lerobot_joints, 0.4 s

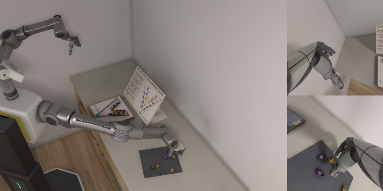R joints 2 86 -40 53 109 -33 6, 312 -917 29, -15 14 -98, 69 -69 -21, 17, tips 16 28 122, 17 74 124, 7 47 80, -10 43 71. L joints 109 34 -70 72 -103 87 -119, 671 -53 493, 0 0 -100, -100 0 0, 104, tips 9 10 133, 25 -112 135, 6 -113 135, -11 -113 131. Torso joints 777. Base. Camera -747 -995 1547, 70 20 -68, 29 -96 1
{"right_j1.pos": 1.6, "right_j2.pos": 85.9, "right_j3.pos": -39.5, "right_j4.pos": 52.9, "right_j5.pos": 108.8, "right_j6.pos": -32.6, "right_j7.pos": 5.6, "right_grip.pos": 16, "right_thumb_x.pos": 15.9, "right_thumb_y.pos": 27.5, "right_thumb_z.pos": 122.5, "right_index_x.pos": 17.4, "right_index_y.pos": 73.8, "right_index_z.pos": 124.0, "right_middle_x.pos": 6.5, "right_middle_y.pos": 46.6, "right_middle_z.pos": 80.0, "right_ring_x.pos": -10.5, "right_ring_y.pos": 43.4, "right_ring_z.pos": 70.9, "left_j1.pos": 109.1, "left_j2.pos": 34.3, "left_j3.pos": -70.1, "left_j4.pos": 72.3, "left_j5.pos": -103.3, "left_j6.pos": 86.5, "left_j7.pos": -118.5, "left_grip.pos": 100, "left_thumb_x.pos": 8.8, "left_thumb_y.pos": 9.9, "left_thumb_z.pos": 133.1, "left_index_x.pos": 24.9, "left_index_y.pos": -112.5, "left_index_z.pos": 134.8, "left_middle_x.pos": 6.5, "left_middle_y.pos": -112.6, "left_middle_z.pos": 135.3, "left_ring_x.pos": -11.4, "left_ring_y.pos": -113.2, "left_ring_z.pos": 131.3, "t1.pos": 776.6, "forward.pos": 0.0, "left.pos": 0.0, "turn_left.pos": 0.0}

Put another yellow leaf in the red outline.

{"right_j1.pos": 2.5, "right_j2.pos": 83.1, "right_j3.pos": -38.5, "right_j4.pos": 50.0, "right_j5.pos": 108.4, "right_j6.pos": -33.1, "right_j7.pos": 1.9, "right_grip.pos": 4, "right_thumb_x.pos": 17.4, "right_thumb_y.pos": 35.7, "right_thumb_z.pos": 122.5, "right_index_x.pos": 18.3, "right_index_y.pos": 64.3, "right_index_z.pos": 124.0, "right_middle_x.pos": 6.3, "right_middle_y.pos": 46.7, "right_middle_z.pos": 79.5, "right_ring_x.pos": -10.5, "right_ring_y.pos": 43.4, "right_ring_z.pos": 71.0, "left_j1.pos": 109.1, "left_j2.pos": 34.4, "left_j3.pos": -70.1, "left_j4.pos": 72.4, "left_j5.pos": -103.2, "left_j6.pos": 86.5, "left_j7.pos": -118.5, "left_grip.pos": 100, "left_thumb_x.pos": 8.8, "left_thumb_y.pos": 9.9, "left_thumb_z.pos": 133.1, "left_index_x.pos": 24.9, "left_index_y.pos": -112.5, "left_index_z.pos": 134.8, "left_middle_x.pos": 6.5, "left_middle_y.pos": -112.6, "left_middle_z.pos": 135.3, "left_ring_x.pos": -11.4, "left_ring_y.pos": -113.2, "left_ring_z.pos": 131.3, "t1.pos": 776.7, "forward.pos": 0.0, "left.pos": 0.0, "turn_left.pos": 0.0}
